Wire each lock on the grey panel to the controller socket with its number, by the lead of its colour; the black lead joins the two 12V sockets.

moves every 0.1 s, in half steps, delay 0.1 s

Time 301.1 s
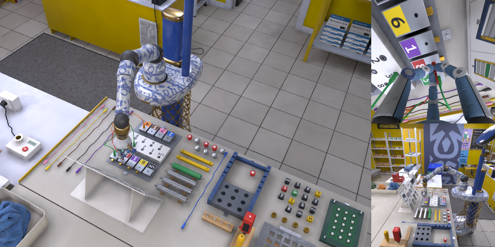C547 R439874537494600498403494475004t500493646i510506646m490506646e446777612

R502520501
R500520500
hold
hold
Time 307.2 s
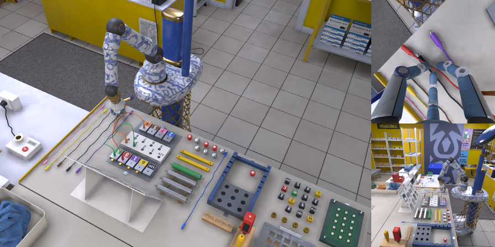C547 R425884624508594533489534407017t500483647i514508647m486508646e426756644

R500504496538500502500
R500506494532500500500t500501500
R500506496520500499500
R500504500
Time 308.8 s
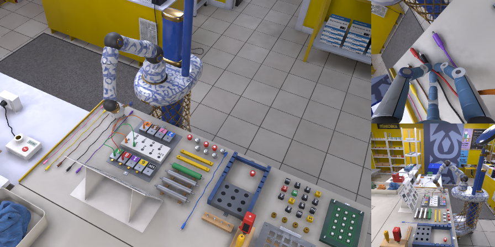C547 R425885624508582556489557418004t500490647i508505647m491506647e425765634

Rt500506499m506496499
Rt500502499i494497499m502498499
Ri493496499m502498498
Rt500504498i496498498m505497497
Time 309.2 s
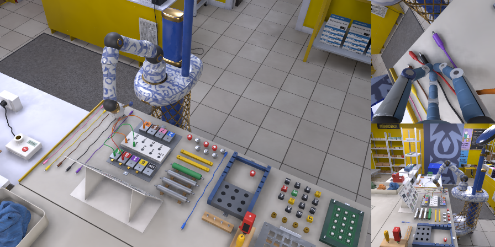C547 R425885624508582556489557418003t500491648i507504648m490505649e425765634

Rt500508496i492496494m511494494
Rt500512494i488493491m517491491
Rt500514493i484491490m519490489
Ri485492490
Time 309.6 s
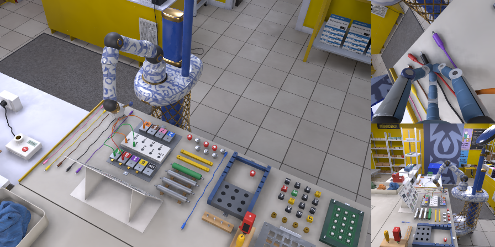C547 R425885624508582556489557418000t500493647i506502647m491505648e425765634

hold
hold
hold
hold
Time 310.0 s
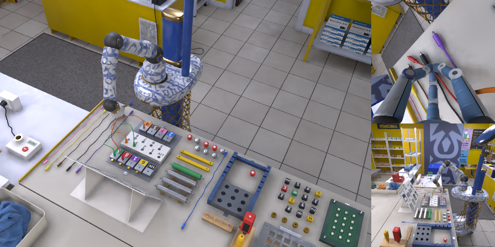C547 R425885624508582556489557418000t500493647i506502647m491505648e425765634

R498496499
R496488500500502500500
R493478502502506501500
R489470500502510501500
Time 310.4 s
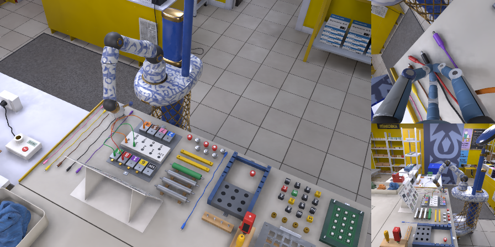C547 R425884624508582556489557418000t500493647i506502647m491506648e425765634

R479466498500516500500
R467468498500520500500
R456478491500524500500
R448490480502524501500
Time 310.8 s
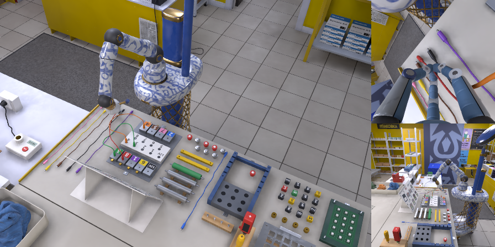C547 R421877623514582555480557420000t500494647i506502647m492506648e425762638

R458498481503518499500
hold
hold
hold
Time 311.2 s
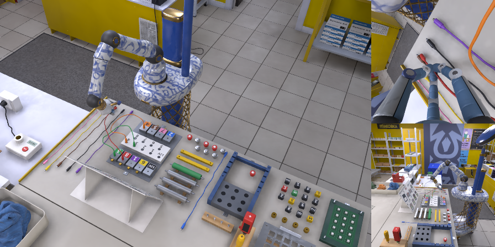C547 R413876621522581554471558424000t500494647i506502647m492506648e421765639

hold
hold
R499500497
R495502491500506500500
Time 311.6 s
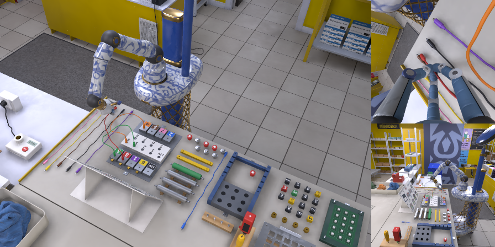C547 R413876621521581554471558424000t500494647i506502647m492506648e421765638

R489504485500512500500
R483508478500518500500
R479510472502522501500e477534493
R476518467503520499500
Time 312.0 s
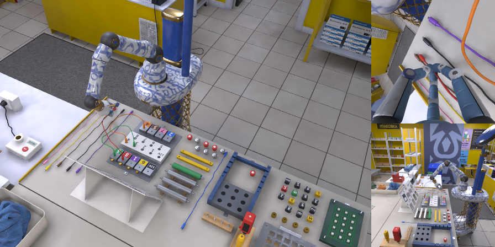C547 R411877617526581552464558427000t500494647i506502647m492506648e418770637

R478524468503516497500
R482528474503512497500
R486526480503506499500
R490522487
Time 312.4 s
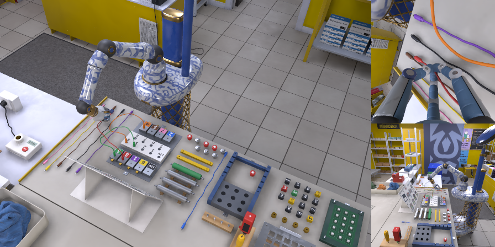C547 R407882611534579551457561433000t500494647i506502647m492506648e414780633

R493516491502500501500
R496508494
R499502497500500500500
hold
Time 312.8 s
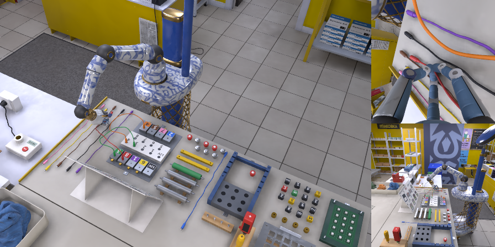C547 R405885609534579552457562434000t500494647i506502647m492506648e413783632

hold
hold
R501494498498504499500
R500486494497506501500
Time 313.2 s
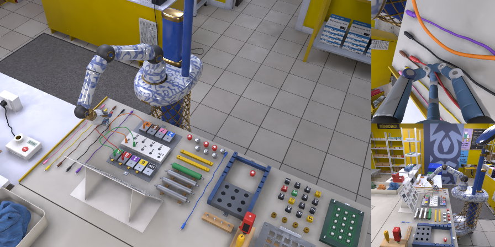C547 R405885609534579551457562434000t500494647i506502647m492506648e413782632

R502484490497510503500
R503486488497512501500
R501498492500512500500
R500512494503510499500
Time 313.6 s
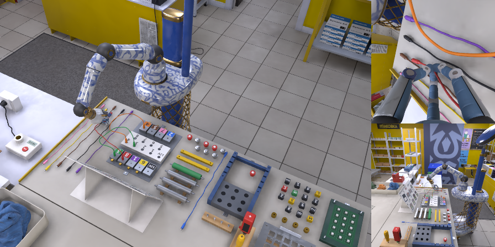C547 R406882607536580548452560436000t500494647i506502647m492506648e413781633

R500518494503508499500
R500514496501504498500
R500508500501502498500
R500502500
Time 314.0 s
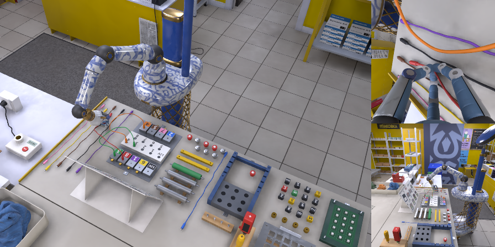C547 R406885606540579547449561440000t500494647i506502647m492506648e412784632

hold
hold
R500500500t500511494i486494491m516489490
R500498500t500503497i494498495m508494494
R498498499t500495499i503503499m498499498
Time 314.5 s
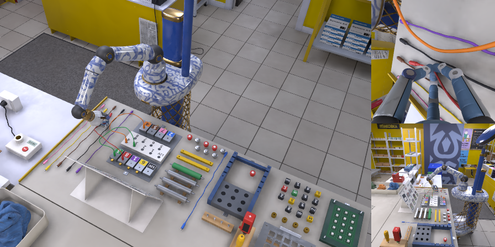C547 R406885606540579547449562440000t500494647i506502647m492506648e412784632

R498496499500498500500t500492500i507505500m495501499
R500494504503490499500t500492500i506506500m495501499
R503492510503480499500t500496500
R506490517503472497500i502502500
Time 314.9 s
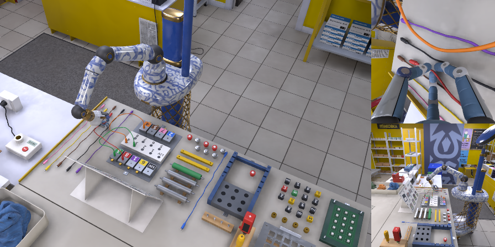C547 R406884606538578550452563438013t500485646i512507646m488507647e413784631

R507488520506466496500
R507490520506464496500
R508494518505468498500i500499500
R507496516504474500500
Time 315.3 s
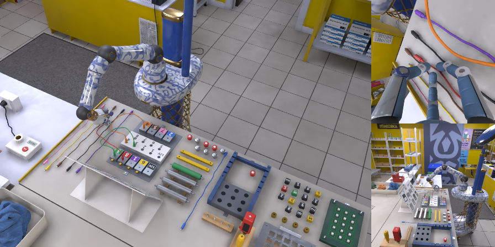C547 R407882611527576560470565431015t500485646i513508646m487507646e416781629

R504498512504480500500
hold
hold
hold
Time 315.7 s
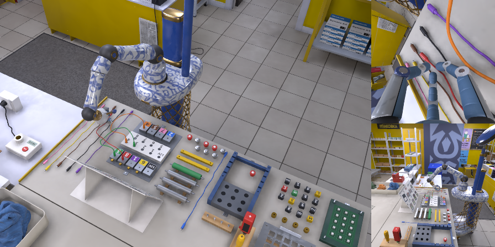C547 R407882613520574564478567429014t500485646i513507646m487507646e418780629

R501498503
R502498507500498500500
R502500511
R501500513
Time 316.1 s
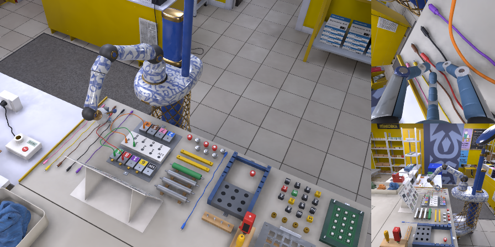C547 R407882614520574564478567429014t500485646i513507646m487507646e418780629

R499498513
R499498513
R499500513
R500500511500498500500
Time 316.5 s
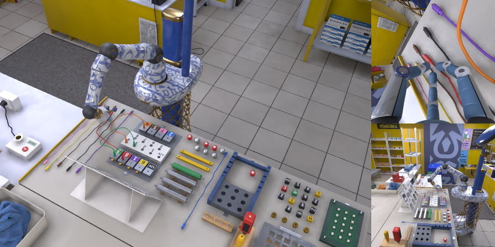C547 R408881616520574564478567429014t500485646i513507646m487507646e418778630

R500500511
R503504510
R502508507
R502510505
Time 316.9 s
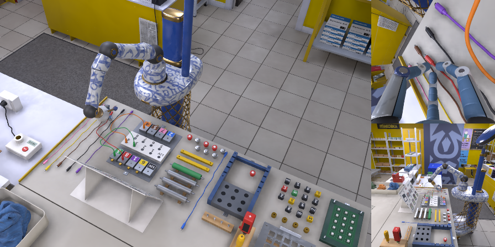C547 R408882618519574564479567429014t500485646i513507646m487507646e418777631

R502510505
R502508505
R501508503
R499506502
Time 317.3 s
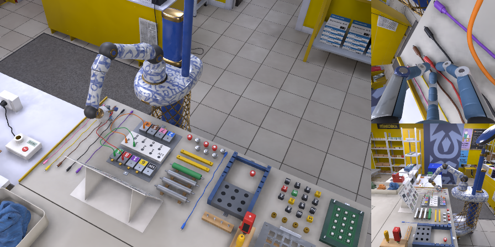C547 R408884619519574564479567429014t500485646i513507646m487507646e417778631

R500506500
R500506500
R500506500
R500500500m501501500
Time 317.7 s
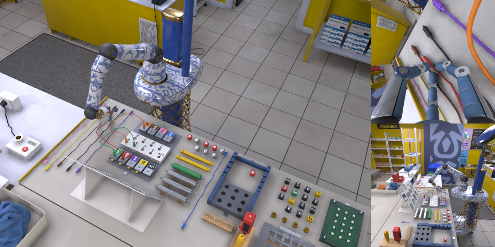C547 R408885619519574564479567429014t500485646i513506646m486506646e417779630

Ri500502501
Rm501502501
hold
hold
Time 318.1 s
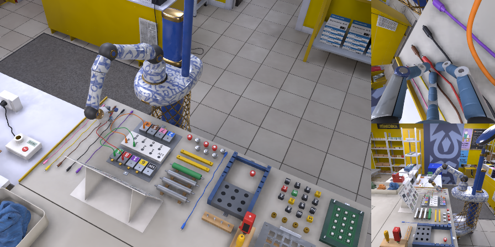C547 R408885619519574564479567429014t500485646i513507646m487507647e417779630

Rm500502500
Rt500502500i498500500m503500500
R499500502t500504500i495498500m505498500
Rt500504500
R499502502t500504500i496498500m505497500
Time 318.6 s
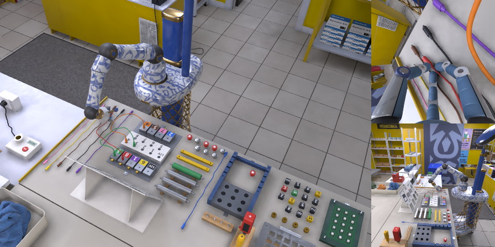C547 R408885619519574564479567429008t500488646i510506647m490506647e417779630

R501504503t500504500i495497500m505497500
R501506503t500504500m505497500
R500506500t500505500i494498499m506498499
Rt500506500i493498499m507498499
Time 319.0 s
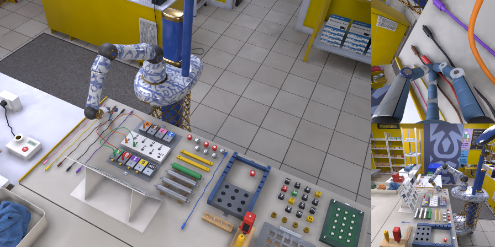C547 R408886620519574564479567429001t500491647i508503647m493502648e417779630

Rt500507499
R501496503t500509498i492499498m505500498
R501486503t500508496i491498496m509497496
R499474502t500512494i486494492m515493492
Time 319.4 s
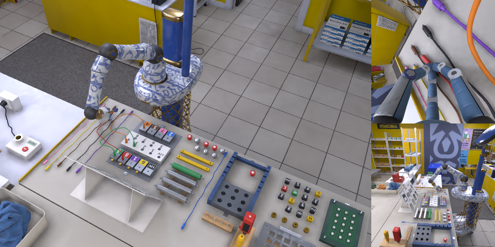C547 R408885619519574564479567429000t500492649i507502649m493502649e417779630

R500464500t500515492i481489488m520489488
R500458500t500515491i481489487m520489486
R500458500m520489487
R500472500t500515492
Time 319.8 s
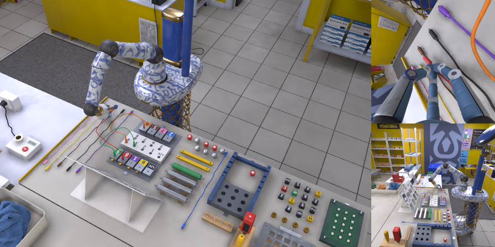C547 R408878620519574564479567429000t500494648i506503649m494503649e419773633

hold
R500498500
hold
hold
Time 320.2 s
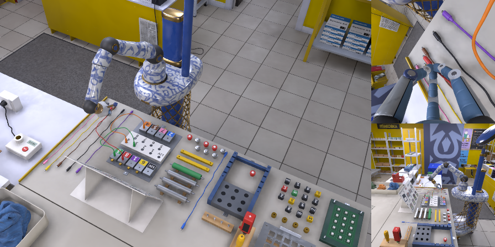C547 R408875620519574564479567429000t500494648i506503649m494503649e420772633

hold
hold
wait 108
R502470501495504502500
R504434501488508504500
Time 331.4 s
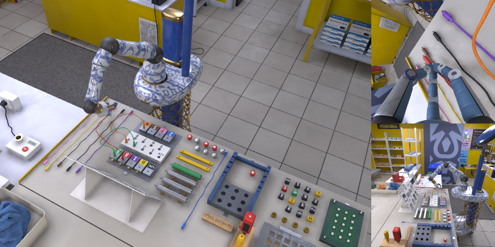C547 R408873619519575563478566428000t500494648i506503649m494503649e420770634

R515398495481516505500
R527378485473520509500
R548374465467526513500
R568380447464530516500
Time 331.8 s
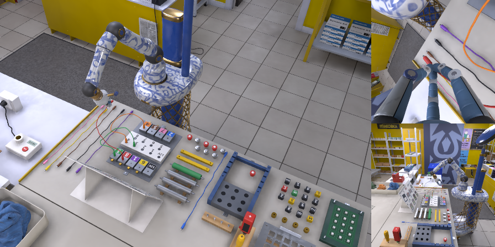C547 R414851616521587545464550421000t500494648i506503649m494503649e432751648

R579402430460534519500
R583424421459536523500
R580448415460536525500
R579466413460536530500
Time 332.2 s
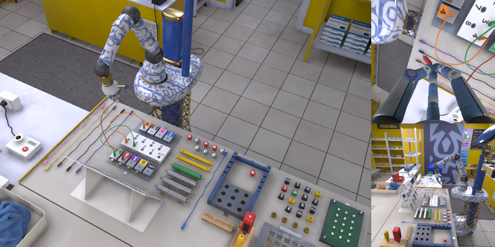C547 R428835602514597518442523422000t500494648i506503649m494503649e446740656

R576484416461538534500
R572496421461540539500
R564512429462542541500
R561528438465542546500
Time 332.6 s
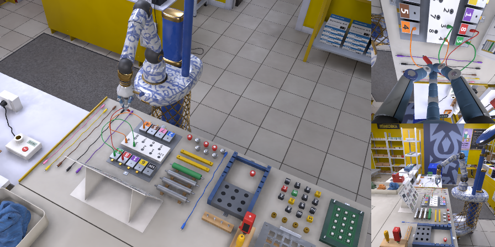C547 R443833582485598489420481444000t500494648i506503649m494503649e463735661

R556554455468542550500
R551578468471540551500
R540604481476534544500
R527618491482526536500
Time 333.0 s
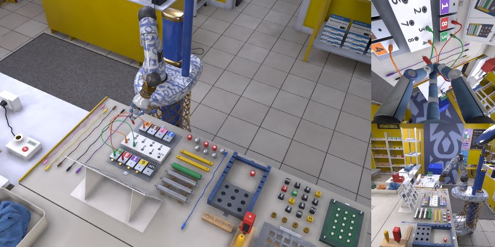C547 R452848575449584481420445474000t500494648i506503649m494503649e469740646

R515610500490516526500
R508588501494510515500
R502550501
R499518502
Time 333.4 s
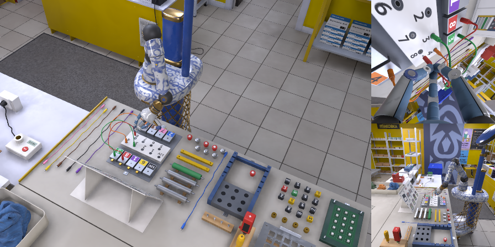C547 R454866575437576482426435484000t500494648i506503649m494503649e474751629

R499502502
hold
hold
hold
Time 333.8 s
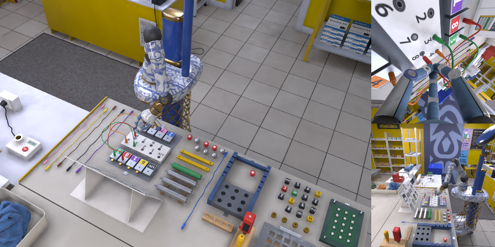C547 R454866575437576482426435484000t500494648i506503649m494503649e474751628

hold
hold
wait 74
R499502497
R500504496
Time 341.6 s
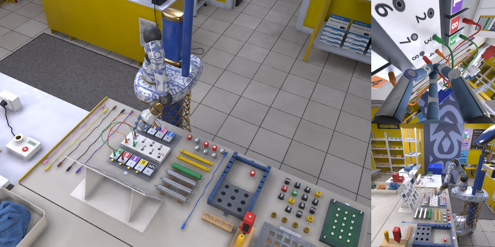C547 R454866575438576482426435484000t500494648i506503649m494503649e474751628

R500506496
hold
R499502502
R499502502
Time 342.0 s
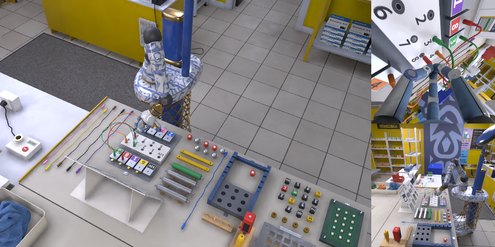C547 R454867574437576482426435484000t500494648i506503649m494503649e474751627

hold
R500502500
R500502500
R500502500
